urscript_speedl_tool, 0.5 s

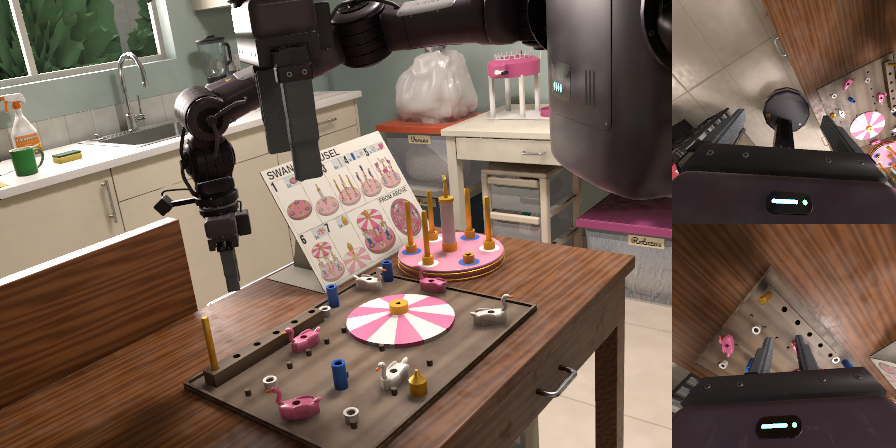R -226 409 1022, 1 100 -1, -14 1 99, 32. L -51 108 541, 0 100 0, -26 0 96, 110. Base. Camera 586, -4 31 95, 99 13 0

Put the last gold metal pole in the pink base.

speedl(in_tool([0.107, -0.058, 0.033, -0.01, -0.01, -0.02]), a=5) # right
rq_move(181) # right
speedl(in_tool([0.001, -0.003, 0.000, 0.00, 0.00, 0.00]), a=5) # left
rq_move(0) # left
set_base([0.000, 0.000, 0.000])
